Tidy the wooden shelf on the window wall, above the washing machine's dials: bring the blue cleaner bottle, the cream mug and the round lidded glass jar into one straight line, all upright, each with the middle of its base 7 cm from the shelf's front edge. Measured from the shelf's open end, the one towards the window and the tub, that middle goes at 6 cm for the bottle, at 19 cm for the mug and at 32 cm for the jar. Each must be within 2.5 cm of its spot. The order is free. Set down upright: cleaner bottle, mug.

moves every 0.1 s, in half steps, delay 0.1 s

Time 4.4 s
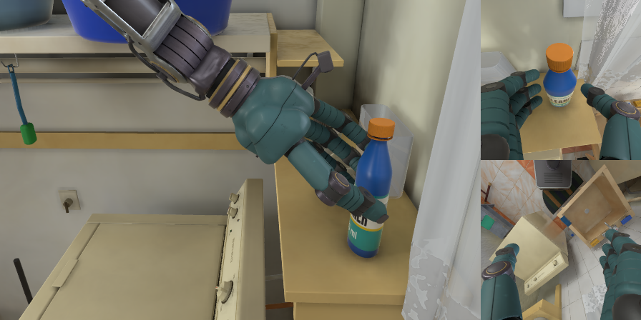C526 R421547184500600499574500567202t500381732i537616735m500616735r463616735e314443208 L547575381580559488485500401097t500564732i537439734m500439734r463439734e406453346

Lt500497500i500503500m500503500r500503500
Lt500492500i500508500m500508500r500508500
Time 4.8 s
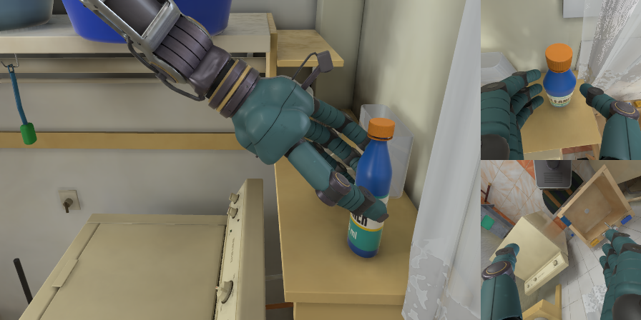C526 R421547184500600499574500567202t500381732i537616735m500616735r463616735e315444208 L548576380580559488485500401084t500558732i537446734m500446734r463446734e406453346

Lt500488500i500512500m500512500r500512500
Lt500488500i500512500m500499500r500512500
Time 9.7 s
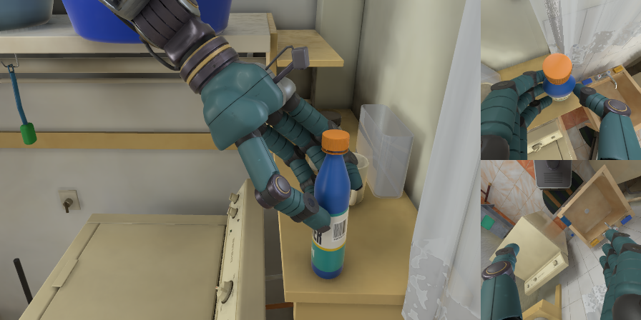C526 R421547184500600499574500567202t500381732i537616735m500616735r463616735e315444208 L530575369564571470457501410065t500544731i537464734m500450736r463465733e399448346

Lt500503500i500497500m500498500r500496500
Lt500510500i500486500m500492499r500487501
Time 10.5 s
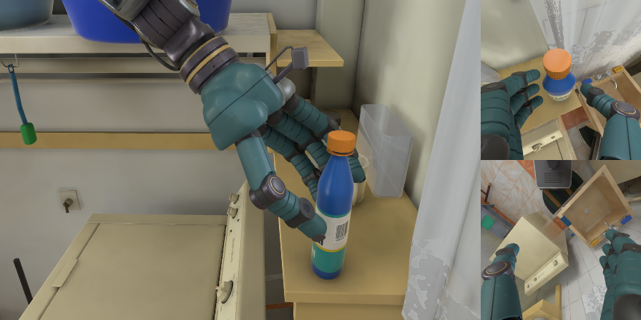C526 R421547184500600499574500567202t500381732i537616735m500616735r463616735e315444208 L529575369564571470457501410100t500563731i537439735m500435735r463439734e399448346

hold
hold
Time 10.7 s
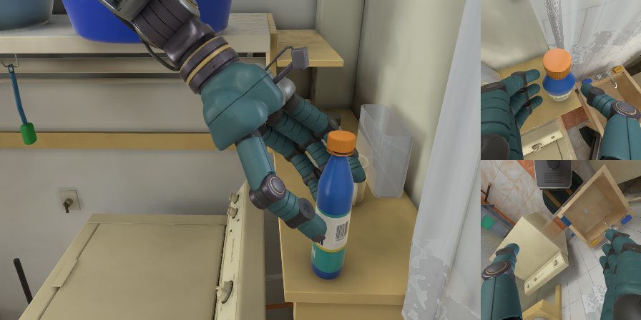C526 R421547184500600499574500567202t500381732i537616735m500616735r463616735e315444208 L529575369564571470457501410098t500564731i537439735m500437735r463439734e399448346

hold
hold
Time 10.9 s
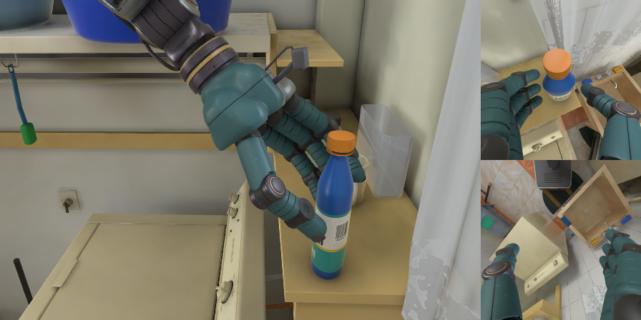C526 R421547184500600499574500567202t500381732i537616735m500616735r463616735e315444208 L529575369564571470457501410097t500564731i537439735m500438735r463439734e399448346

hold
hold
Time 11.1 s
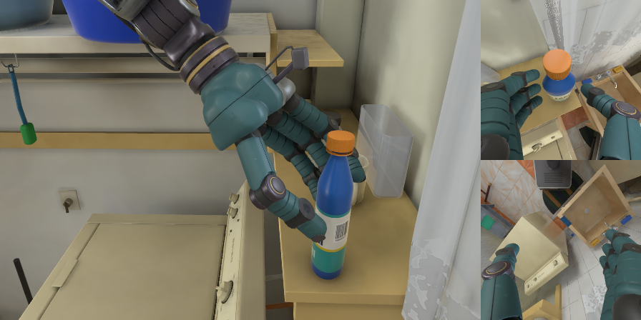C526 R421547184500600499574500567202t500381732i537616735m500616735r463616735e315444208 L529575369564571470457501410097t500564731i537439735m500438735r463439734e399448346

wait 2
L500496500
L484486506
L466474516499498502500
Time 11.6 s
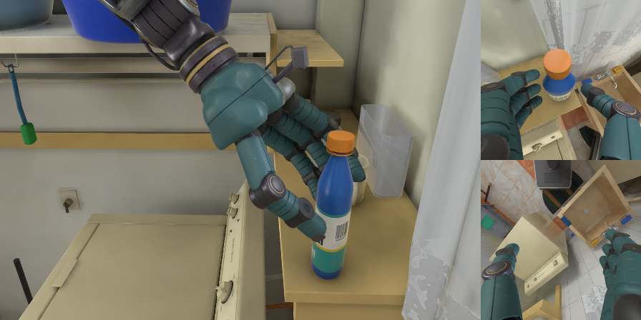C526 R421547184500600499574500567202t500381732i537616735m500616735r463616735e315444208 L527573370565571471458501409097t500564731i537439735m500438735r463439734e398447346

L448458523497486505500
L443448527493474510500
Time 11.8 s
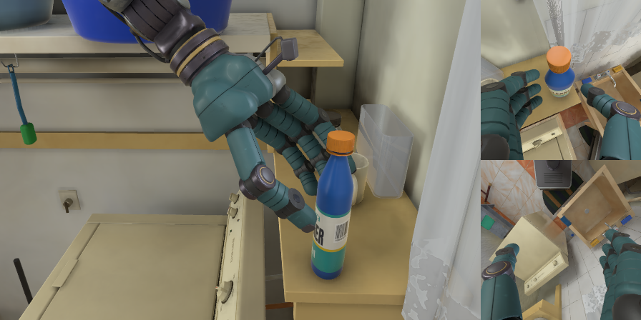C526 R421547184500600499574500567202t500381732i537616735m500616735r463616735e315444208 L523570373565571473461500408097t500564731i537439735m500438735r463439734e392444346

L450438532491468513500
L464434536491468513500
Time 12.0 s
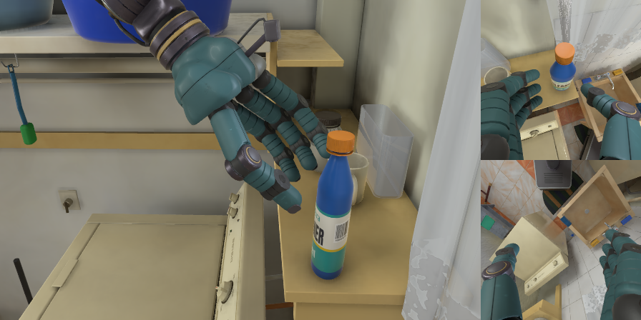C526 R420547184500600499574500567202t500381732i537616735m500616735r463616735e315444208 L516562378565573479476494403097t500564731i537439735m500438735r463439734e383439346

L487434544490468515500
L508434549490468515500
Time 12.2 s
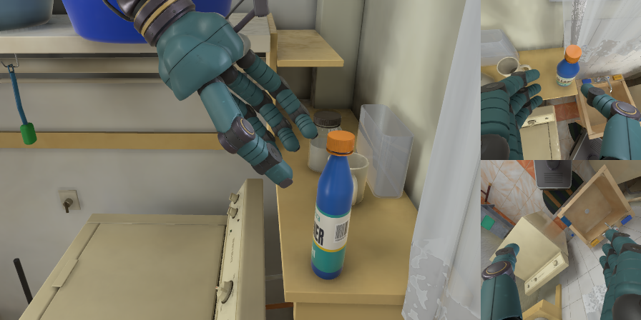C526 R420547184500600500574500567202t500381732i537616735m500616735r463616735e315444208 L514556381564575483485491402097t500564731i537439735m500438735r463439734e377437346

L529438550492466516500
L544444549493466514500
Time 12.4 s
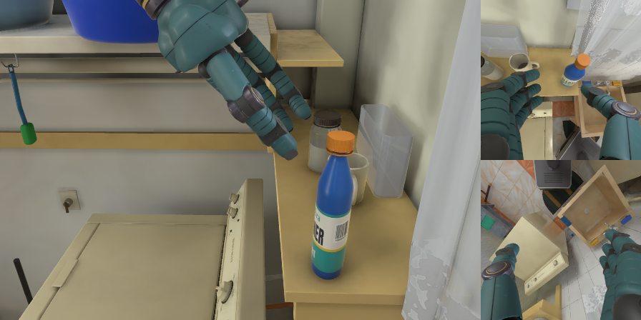C526 R421547184500600500574500567202t500381732i537616735m500616735r463616735e315444208 L516550387562578488498486401097t500564731i537439735m500438735r463439734e377436345

L558454550492466512500
L563470556492466512500
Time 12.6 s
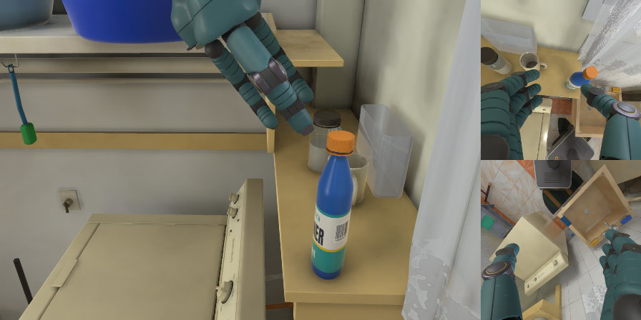C526 R421547184500600499574500567202t500381732i537616735m500616735r463616735e315444208 L522545392559580493511483402097t500564731i537439735m500438735r463439734e381438345

L565494558492466512500
L566516556493466510500
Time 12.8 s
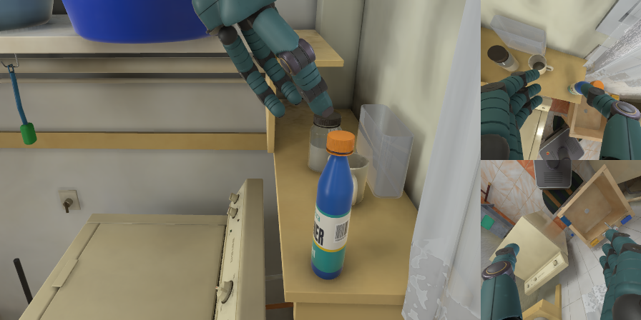C526 R421547184501600499574500567202t500381732i537616735m500616735r463616735e314443208 L528543399555584497524480405097t500564731i537439735m500438735r463439734e390442344

L562538551494466508500
L557550545494466508500
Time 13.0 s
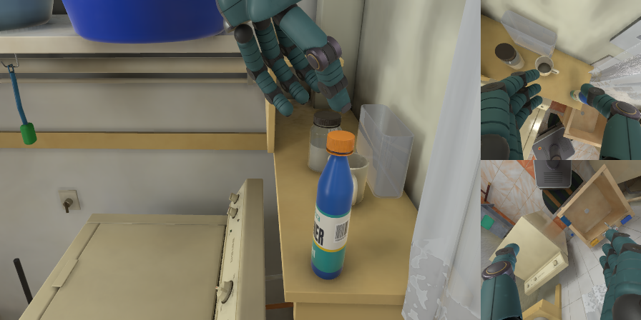C526 R421547184501600499574500567202t500381732i537616735m500616735r463616735e314443208 L534547405551586500536479409097t500564731i537439735m500438735r463439734e400448344

L550560540494464508500
L547564538494464508500
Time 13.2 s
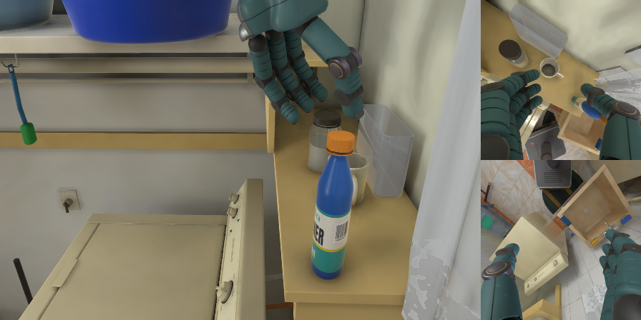C526 R421547184501600499574500567202t500381732i537616735m500616735r463616735e314443208 L539553410547588504549478415097t500564731i537439735m500438735r463439734e410455343

L547568538494466508500
L545566537494468508500
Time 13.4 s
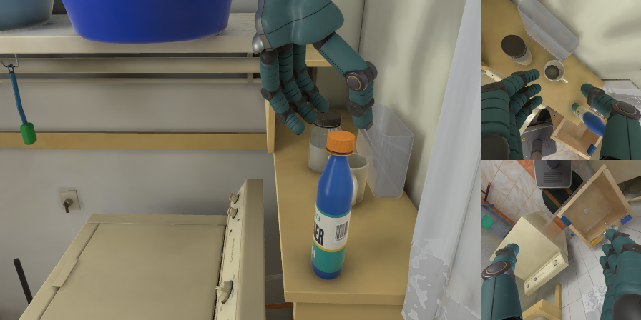C526 R421547184501600499574500567202t500381732i537616735m500616735r463616735e314443208 L543560414542591506560478423097t500564731i537439735m500438735r463439734e419463344

L539556531496472507500
L531542523497478505500
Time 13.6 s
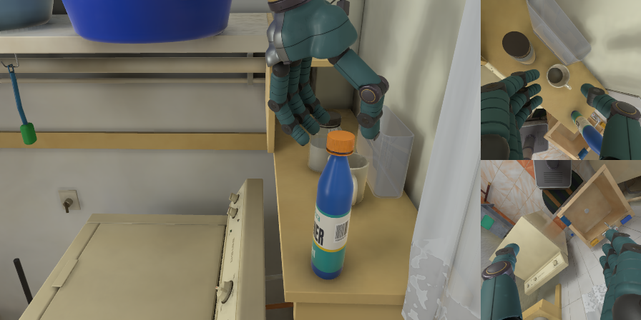C526 R421547184501600499574500567202t500381732i537616735m500616735r463616735e314443208 L548568418536593508570478432097t500564731i537439735m500438735r463439734e426473345

L517522511499488502500
hold
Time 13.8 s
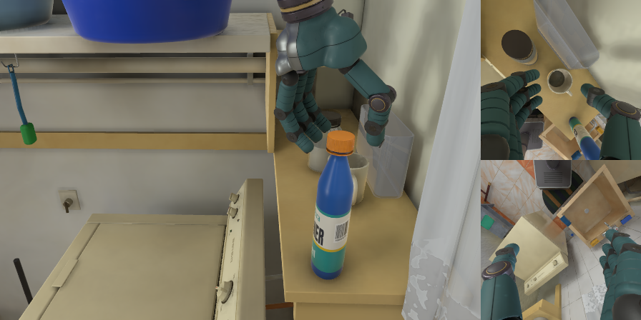C526 R421547184500600499574500567202t500381732i537616735m500616735r463616735e314443208 L549570420535593509573479435097t500564731i537439735m500438735r463439734e430478346

L499496497
L499494494502500497500
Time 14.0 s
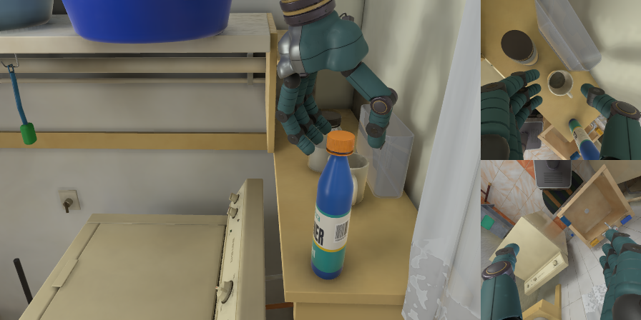C526 R421547184500600499574500567202t500381732i537616735m500616735r463616735e314443208 L549570420536593509573478435097t500564731i537439735m500438735r463439734e430478346

hold
hold
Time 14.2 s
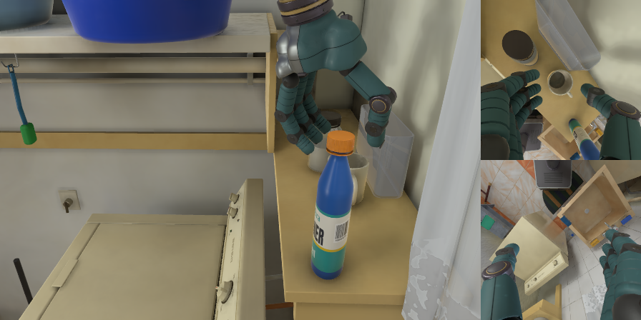C526 R421547184500600499574500567202t500381732i537616735m500616735r463616735e314443208 L549570420536593510573478435097t500564731i537439735m500438735r463439734e429477345

L506522494
L511546495
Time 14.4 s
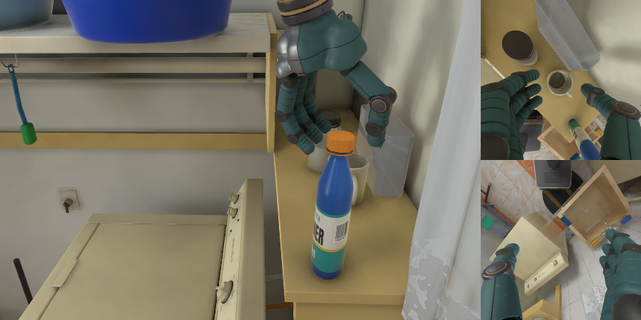C526 R421547184500600499574500567202t500381732i537616735m500616735r463616735e315444208 L550571420537593510573478435097t500564731i537439735m500438735r463439734e430477345

L512568493
L512572496
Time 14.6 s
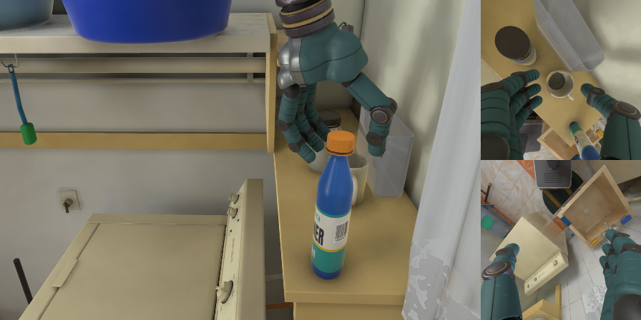C526 R421547184500600499574500567202t500381732i537616735m500616735r463616735e315444208 L551578419536593509573478435097t500564731i537439735m500438735r463439734e432480346

L511568498
L507550500
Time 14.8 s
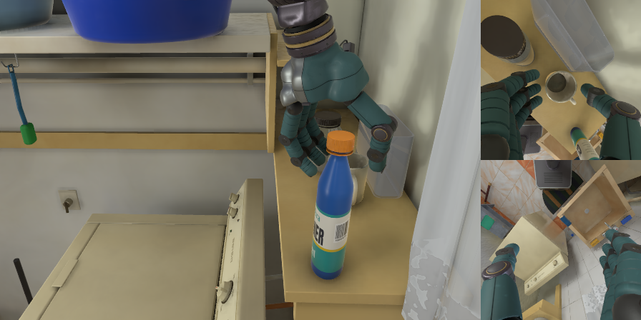C526 R421547184500600499574500567202t500381732i537616735m500616735r463616735e314444208 L552586419536593510573478435097t500564731i537439735m500438735r463439734e433483346

L504526498
hold
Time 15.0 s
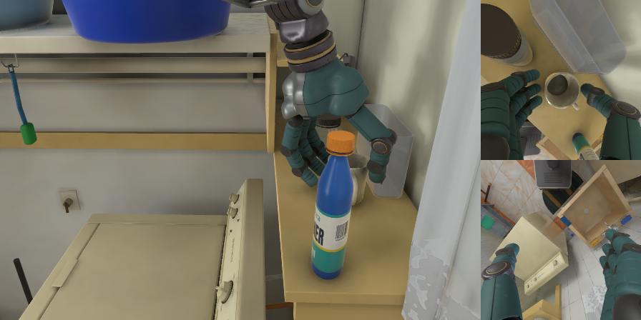C526 R421547184500600499574500567202t500381732i537616735m500616735r463616735e314443208 L552590420536593510573478435097t500564731i537439735m500438735r463439734e434485346

hold
L499498497
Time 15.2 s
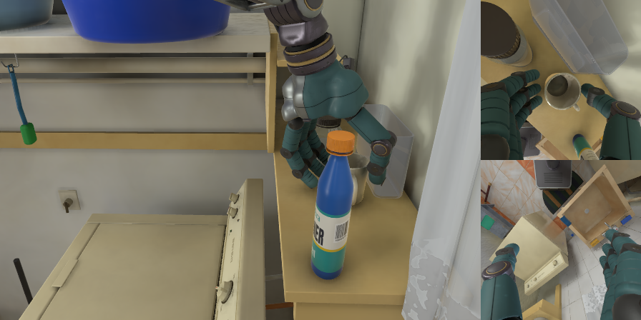C526 R421547184500600499574500567202t500381732i537616735m500616735r463616735e314443208 L552589420536593510573478435097t500564731i537439735m500438735r463439734e434484346

Lt500497500i500503500m500503500r500503500
Lt500492500i500508500m500508500r500508500
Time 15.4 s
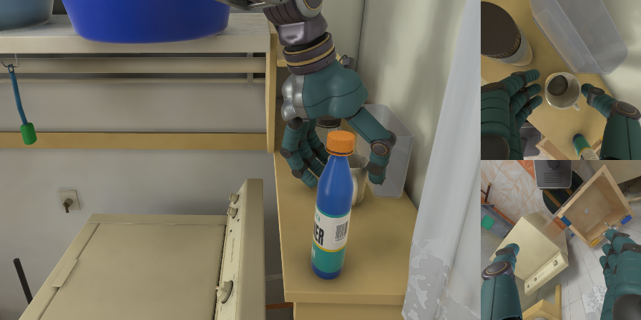C526 R421547184500600499574500567202t500381732i537616735m500616735r463616735e314443208 L552589420536593510573478435097t500564731i537439735m500439735r463439734e434484346

Lt500488500i500512500m500512500r500512500
Lt500488500i500512500m500512500r500512500
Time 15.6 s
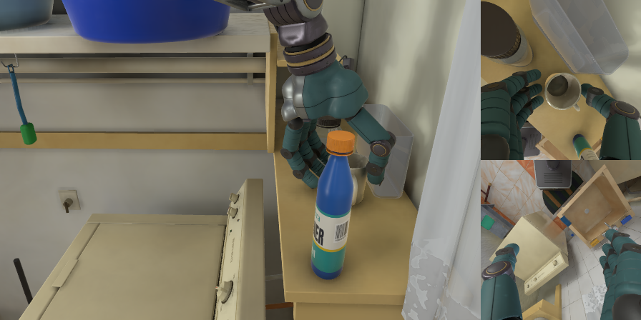C526 R421547184500600499574500567202t500381732i537616735m500616735r463616735e314443208 L552589420536593510573478435084t500557732i537446735m500445735r463446735e434484346

Lt500488500i500512500m500512500r500512500
Lt500497500i500501500m500502500r500501500
